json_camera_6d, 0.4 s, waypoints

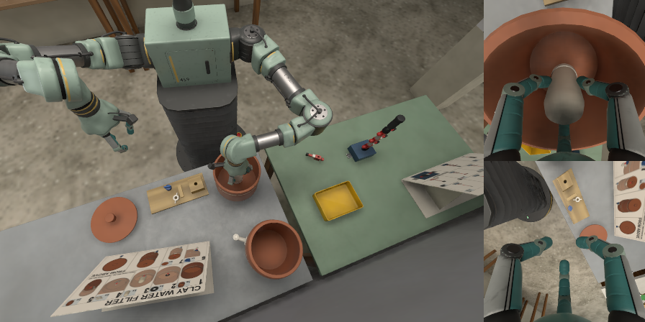R -351 -66 655, 2 38 92, -62 73 -29, 44, tips 0 -30 147, 26 15 147, -26 15 147. L -24 51 932, -1 37 93, -62 -73 29, 45, tips 0 30 146, 26 -15 146, -27 -16 145. Base. Camera 1008, 3 -39 -92
{"right": {"position": [-0.351, -0.066, 0.655], "rotation": [0.788, 0.563, -0.249, -0.616, 0.732, -0.292], "gripper": 0.044, "thumb": [0.000, -0.030, 0.147], "index": [0.026, 0.015, 0.147], "middle": [-0.026, 0.015, 0.147]}, "left": {"position": [-0.024, 0.051, 0.932], "rotation": [-0.782, 0.574, -0.242, -0.623, -0.728, 0.287], "gripper": 0.045, "thumb": [0.000, 0.030, 0.146], "index": [0.026, -0.015, 0.146], "middle": [-0.027, -0.016, 0.145]}, "base": [0.000, 0.000, 0.000]}

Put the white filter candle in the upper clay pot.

{"right": {"position": [-0.351, -0.067, 0.655], "rotation": [0.794, 0.556, -0.245, -0.607, 0.740, -0.289], "gripper": 0.044, "thumb": [0.000, -0.030, 0.147], "index": [0.026, 0.015, 0.147], "middle": [-0.026, 0.015, 0.147]}, "left": {"position": [-0.022, 0.050, 0.925], "rotation": [-0.782, 0.575, -0.242, -0.623, -0.727, 0.287], "gripper": 0.030, "thumb": [0.000, 0.006, 0.136], "index": [-0.002, 0.001, 0.131], "middle": [0.001, 0.001, 0.131]}, "base": [0.000, 0.000, 0.001]}
